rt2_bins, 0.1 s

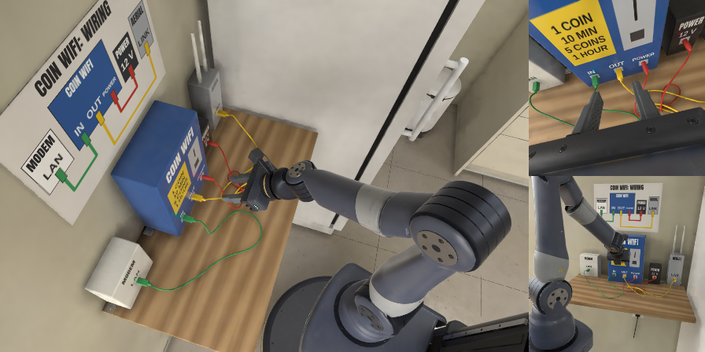R 498 -38 170, 74 20 -64, 26 -97 0, 44. Camera 232 288 988, 23 -43 -87, -84 -53 4

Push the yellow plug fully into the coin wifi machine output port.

1 128 128 128 128 128 128 153
